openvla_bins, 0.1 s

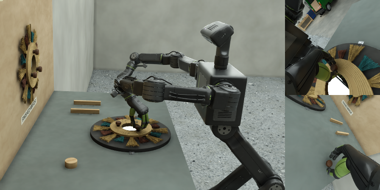R -114 -31 2320, -6 95 31, -66 20 -72, 34, tips 14 22 124, 24 71 125, 7 71 125, -10 41 66, -21 39 59. L -22 151 1712, -6 95 31, -88 -20 44, 20, tips 16 -30 124, 23 -65 125, 6 -65 125, -10 -42 56, -22 -42 51. Base. Camera 1580, 6 -95 -31

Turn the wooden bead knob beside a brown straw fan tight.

128 128 128 128 128 128 89 128 128 128 128 128 128 128 128 128 128 128 128 128 128 128 128 128 128 128 128 128 12 128 128 128 128 128 128 128 128 128 128 128 128 128 128 128 128 128 128
